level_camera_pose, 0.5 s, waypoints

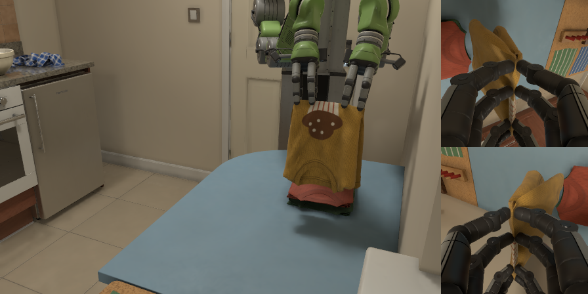R 211 256 981, -5 86 -51, 29 50 81, 2, tips 18 -11 146, 18 7 145, -18 8 145, -18 -8 146. L 319 256 938, -28 86 -43, -29 -50 -81, 0, tips 19 9 146, 18 -8 145, -18 -8 145, -18 8 146. Base. Camera 574, 0 36 93, 100 0 0
R553564495495586449529550581002t500500500i500500500m500500500r500500500 L580564485472586457471450419000t500500500i500500500m500500500r500500500 B500500500

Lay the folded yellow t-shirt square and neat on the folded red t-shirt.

R553580495495586449529550581000t500510496i500487494m500486494r500515493 L580579484472586458471450418000t500492497i500513494m500515493r500486494
